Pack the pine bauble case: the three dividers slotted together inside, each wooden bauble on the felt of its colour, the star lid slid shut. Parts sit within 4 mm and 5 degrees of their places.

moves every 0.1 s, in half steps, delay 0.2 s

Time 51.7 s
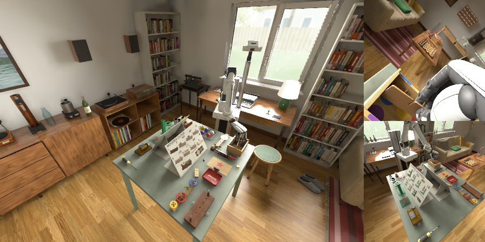C533 R637736521498598478579488441000t519556676i534574678m508576677r485561580l469560572e624605624

R499502503500514500500
R499502503498508501500
R499506503t503519493i497490496m500490495
R501508502t503514495i498493497m500493496
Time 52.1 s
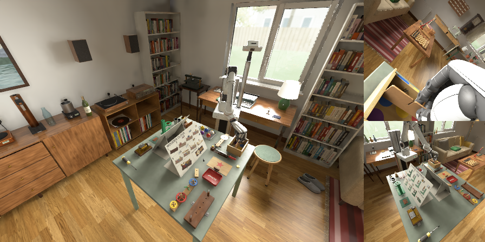C533 R637737521496597478573488432000t519557676i534574678m508576677r485561580l469560572e625604625

R501512502500500500500
R499514503
R499514503t502515495
R498514501
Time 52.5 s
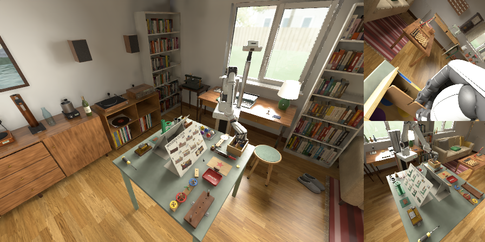C533 R637740521496597478573488432000t519556676i534574678m508577677r485561580l469560572e625605623

R498516501
R499518503
R499520503
R499520503
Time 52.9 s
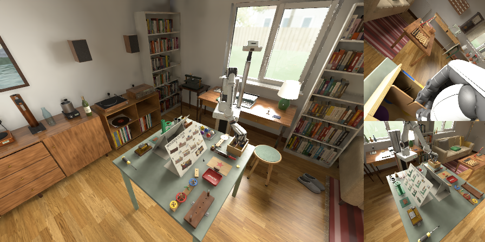C533 R637744521496598478573488432000t519556676i534574678m508577677r485561580l469560572e624606620

R499516503
R499514503
R499508503
R499504503t502511497i499494498m500494498
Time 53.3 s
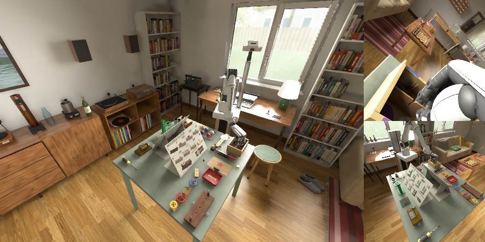C533 R637748521496597478573488432000t519556676i534574678m508577677r485561580l469560572e624608617

Rt501504499i500498499m500498499
Rt500499500i500501500m500501500
Rt500499500i499501500
Rt500498500i499502500m500502500
Rt500498500i500502500m500502500
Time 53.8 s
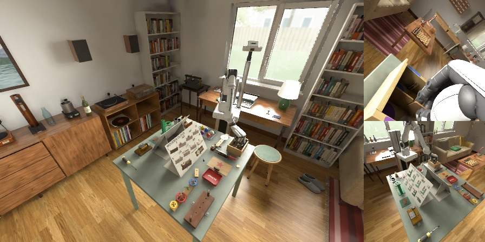C533 R637749521496597478573488432001t519555676i534576678m508578677r485561580l469560572e624608617

Rt500496500i500504500m500504500
Rt501497500i500506500m500503500r500499502l500499502
Rr500500505l501496504
Rt502499500r500498505l501498506
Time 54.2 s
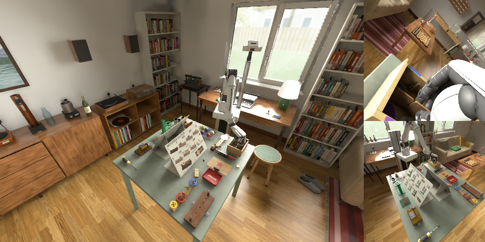C533 R637749521496597478573488432009t519551676i534580678m508582677r485561580l468559573e624608617

Rr500497509l502497505
Rr500498507l501499507
Rr500499507
Rm500501501r500500503l500501504
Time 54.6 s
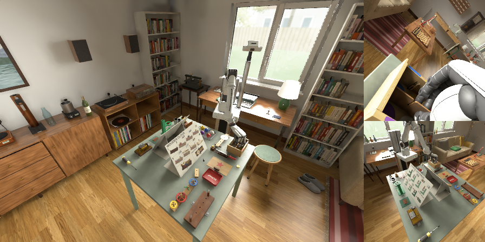C533 R637749521496597478573488432011t521550676i534583678m508582677r486557590l470555580e624608617

Rr500499502l501500502
hold
R498488501r500500501
R498476501
R498462501
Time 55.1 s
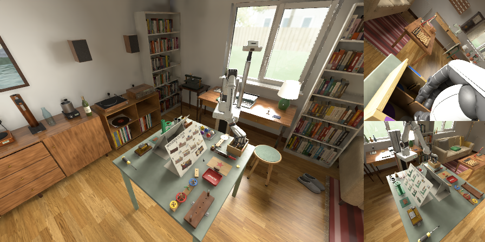C533 R637749521496597478573488432012t521550676i534583678m509583678r486557594l470555584e624608617

R499456503t500498501i500502500m500502500
R495450510
R487448520t500498500
R471454540i500501500
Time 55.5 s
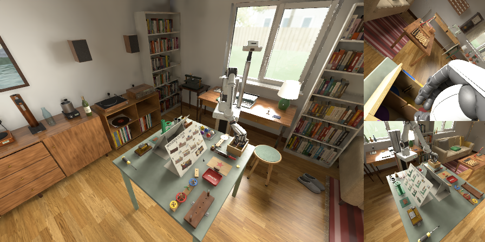C533 R636739522496597478573488432015t521549677i534584678m509585678r486557594l470555584e625604624

R456462557497502499500
R445470569494502499500
R436476577496502500500
R429484579497502502500
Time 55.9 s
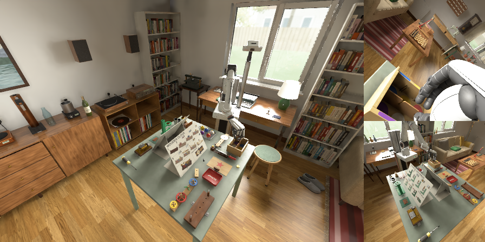C533 R629731531496597476572486432016t521548676i534585678m509585678r486557594l470555584e625600638

R427486578495502503500
R426490574496502505500
R423492573499502506500
R421492573502502506500
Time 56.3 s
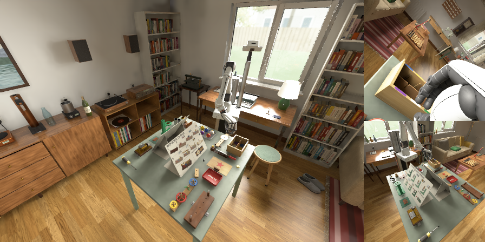C533 R614727547494595470571483432016t521548676i534585678m509585678r486557594l470555585e627598650

R420494568504504507500
R418496565505504508500
R418496565507504510500
R415496564508504509500
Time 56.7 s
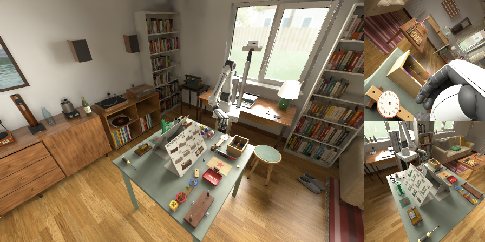C533 R597725562490595469570485431016t521548676i534585678m509585678r486557594l470555584e628597655

R415498560507504507500
R412500559509504506500
R411500557510504505500
R409500554510504505500
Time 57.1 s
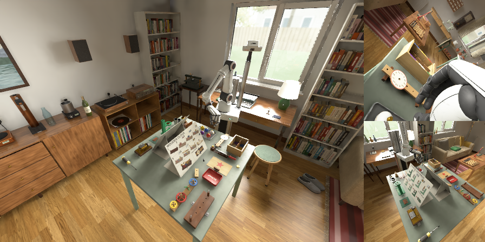C533 R578724576485595472569490429016t521548676i534585678m509585678r486557594l470555584e626597655

R408500552511504502500
R407500548509502499500
R405502545508502497500
R406506539508502497500
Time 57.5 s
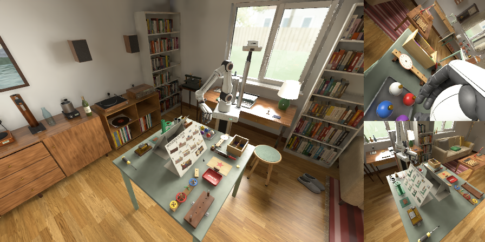C533 R559724588483596478568495427016t521548676i534585678m509585678r486557594l470555584e616599653

R413506535507502496500
R420506528505502497500
R428508521503500498500
R437510512502500499500
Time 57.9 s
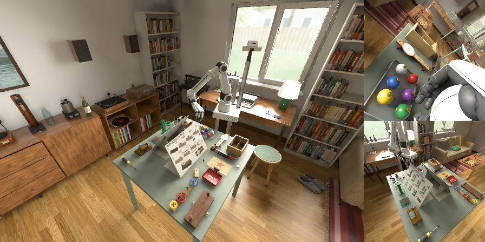C533 R539725597487597482567495426016t521548676i534585678m509585678r486557594l470555584e601603651

R448512508502500499500
R462514503
R474514500
R490508499
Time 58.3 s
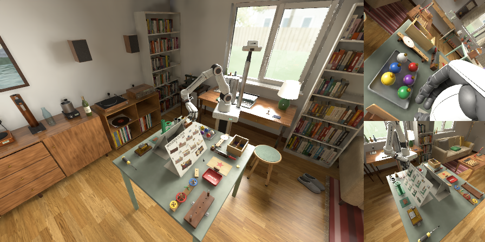C533 R525728599489598483567494426016t521548676i534585678m509585678r486557594l470555584e590608650

R500502500
hold
hold
hold
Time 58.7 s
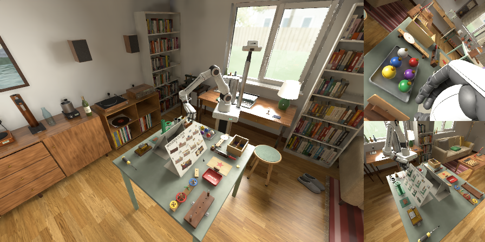C533 R524729599489598483567495426016t521548676i534585678m509585678r486557594l470555585e588609649

hold
hold
R503498498
hold
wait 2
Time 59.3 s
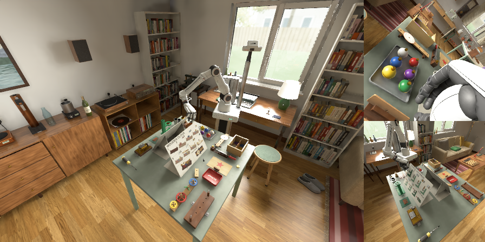C533 R524729599488598483567495426016t521548676i534585678m509585678r486557594l470555585e589609649

R504518502
R505538504500498500500
R503552505500496500500
R502552503500496500500
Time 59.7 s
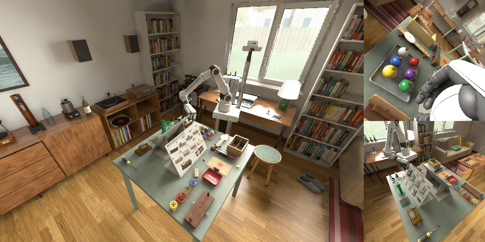C533 R525735599489598483568495427016t521548676i534585678m509585678r486557594l470555585e586610649

R504548502
R503540501
R503530501
R503522501
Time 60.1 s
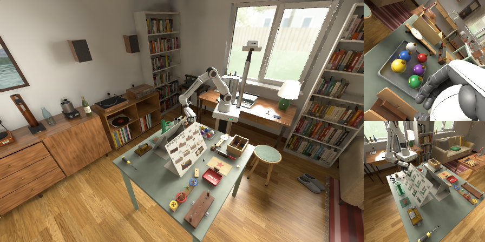C533 R525744600490598483569495428016t521548676i534585678m509585678r486557594l470555585e580614648

R503518501
R501514502
R501508502
hold
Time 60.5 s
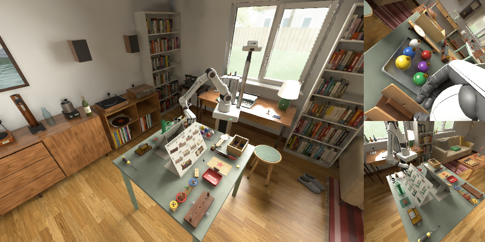C533 R525749600489598483569495428016t521548676i534585678m509585678r486557594l470555585e578616647

hold
R502498499t500503500i500496500m500496500
Rt500505500i500494499m500494499
Ri500494499m500494499
Rt500504500i500495500m500495500
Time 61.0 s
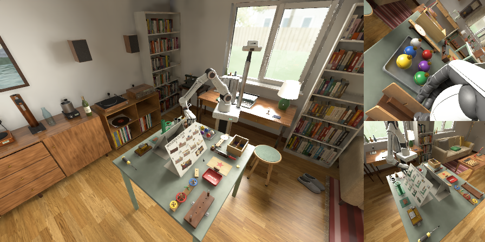C533 R525749600489598483569495428010t521550676i534582678m509582678r486557594l470555585e578616647

Rt500504500m500496500
Rt500504500i500496500m500495500
Rt500502500i500496500m500499500
Rt501508497i499496498m500496498r500500498l500500499
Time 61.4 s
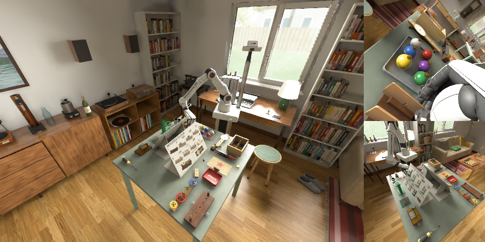C533 R525749600489598483569495428001t521554677i534576678m509576678r486557594l470555584e578616647

Rt502518494i498493497m500493496r500500496l501500496
Rt503525490i497490495m499489494r500500496
Rt503523491r500500496l501501496
R503496501t503523491i497489496m499488494r500500496l501501496
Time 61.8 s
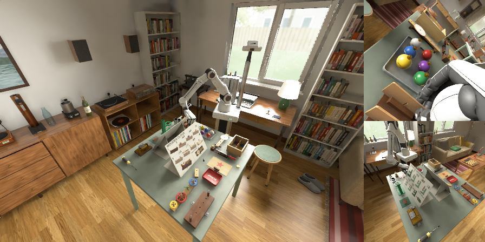C533 R525749600489598483569495428000t521556676i534575678m509576678r486557590l470555581e578616647

R503486501r500501496
R501476502r500501496l500501497
R501464502r500501496l500501497
R503454501
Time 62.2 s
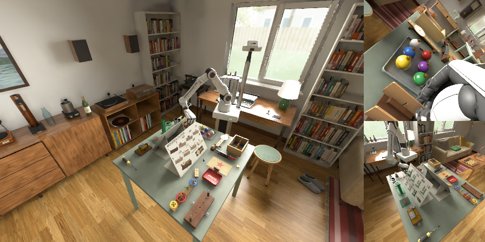C533 R525747600489598483569495428000t521557676i533575678m509575678r486557586l470557577e579615647

R509448499500498504500r500501496l500501497
R516448499501496509500
R536454496502494511500
R553460490501490513500r499502499l500501499
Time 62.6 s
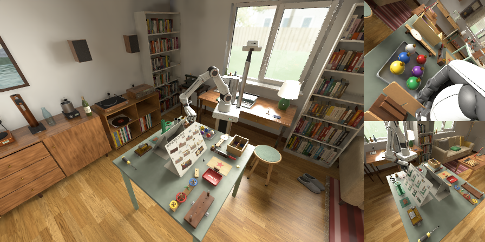C533 R526736600486598483570498428000t521557676i533575678m509575678r486558581l469558573e587610649

R570466479503484515500
R579466468503478515500
R586470459503474515500r500502499
R591472453501470513500
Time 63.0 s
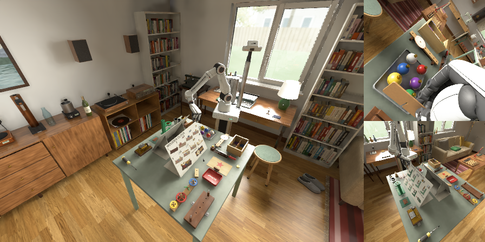C533 R539728595477596483577508437000t521557676i533575678m509575678r486560580l469559572e604602650

R591476449499466510500
R587480444497462507500
R582484442498462501500
R579486442499462498500
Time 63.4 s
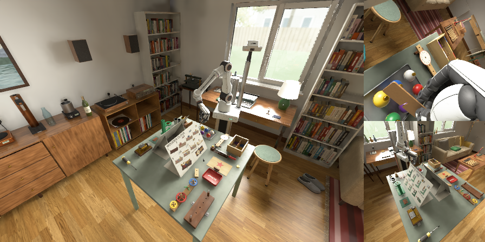C533 R559723583472593477589516458000t521557676i533575678m509575678r486561579l469559572e619598651

R576488441499462498500
R574490441500462496500
R571490440502464492500
R569492437503464491500
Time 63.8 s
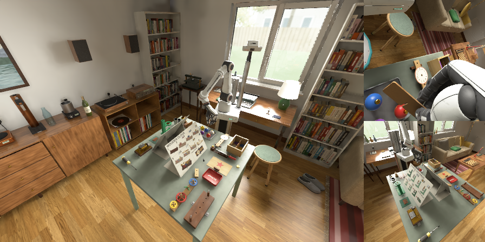C533 R577720570479593471597517485000t521557676i533575678m509575678r486561579l469559572e621598649

R568494435503464491500
R569494434502464489500
R568496432504464488500
R567498431505464490500
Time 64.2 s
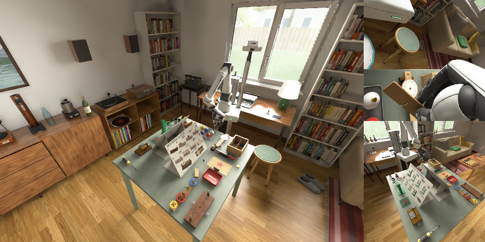C533 R593719556492595470599512512000t521557676i533575678m509575678r486561579l469559572e617600639

R568500428505464490500
R569500427508464490500
R569502427508464490500
R572504423506464491500
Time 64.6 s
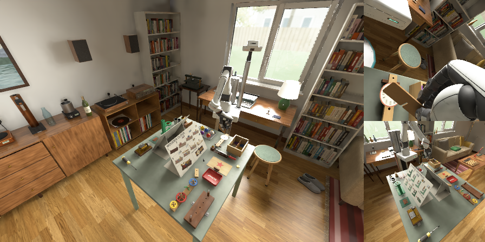C533 R609718541506597475592504539000t521557676i533575678m509575678r486561579l469559572e615607622

R570506424506466494500
R570508424504468495500
R563512431502470496500
R557514437503472498500
